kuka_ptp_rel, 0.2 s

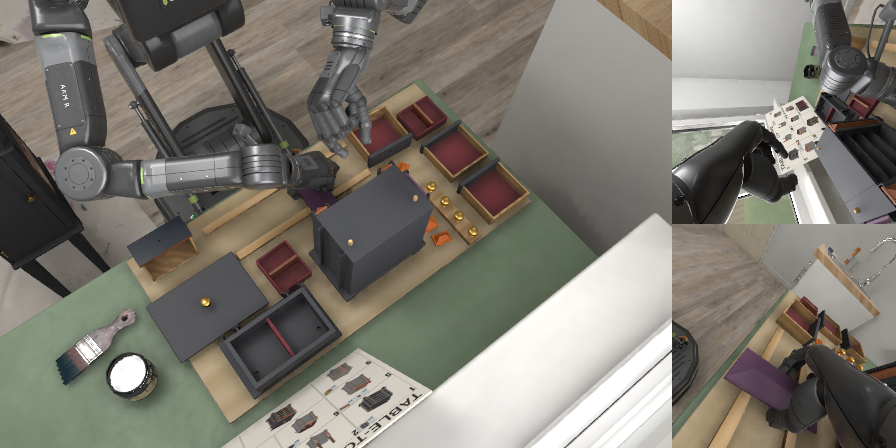R joints 61 26 -65 91 81 -67 -36, 458 -4 805, 0 0 -100, 1 100 0, 55, tips 15 11 125, 24 82 126, 6 82 125, -10 40 66, -21 39 60. L joints 81 15 -43 92 59 -79 -45, 587 -5 1127, 71 0 -71, -1 100 0, 14, tips 15 -26 124, 16 -67 125, 6 -44 74, -10 -40 66, -22 -39 60. Torso joints 255. Base. Camera 967 -325 1887, -34 26 -90, 59 81 1

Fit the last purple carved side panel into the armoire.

R: GRIP(48.3)
R: SET_thumb({thumb_x 0.1, thumb_y 0.6, thumb_z 0.0})
R: SET_index({index_x 0.0, index_y -3.0, index_z 0.0})
R: SET_middle({middle_x 0.0, middle_y -1.9, middle_z 0.0})
L: GRIP(14.3)
